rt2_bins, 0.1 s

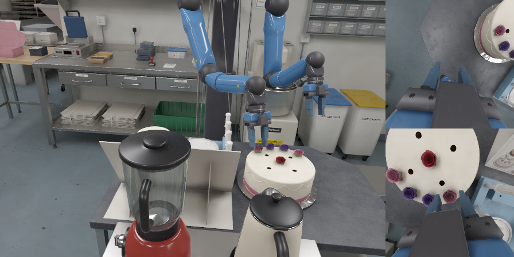R 616 38 144, 29 9 -95, 31 -95 0, 46. L 473 322 211, 34 6 -94, 18 -98 0, 46. Base. Camera 1598 -309 696, -89 8 -44, 7 100 3

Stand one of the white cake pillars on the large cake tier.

0 126 121 141 128 128 123 130 125 111 128 128 129 117 129 128 128 128
